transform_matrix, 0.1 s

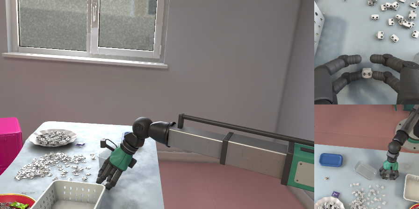R 398 826 10, -2 52 -85, 100 4 0, 14, tips 18 -16 130, 18 14 130, -18 18 131, -18 -18 131. Camera -535 697 553, 97 -4 -26, -2 -100 8
matrix: -0.036 0.999 -0.020 0.398 0.851 0.041 0.524 0.826 0.525 0.002 -0.851 0.010; gripper: 0.014; thumb: 0.018 -0.016 0.130; index: 0.018 0.014 0.130; middle: -0.018 0.018 0.131; ring: -0.018 -0.018 0.131

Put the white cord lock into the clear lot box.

matrix: -0.036 0.999 -0.021 0.398 0.850 0.041 0.526 0.827 0.526 0.001 -0.850 0.010; gripper: 0.007; thumb: 0.018 -0.013 0.130; index: 0.018 0.009 0.130; ring: -0.018 -0.019 0.131
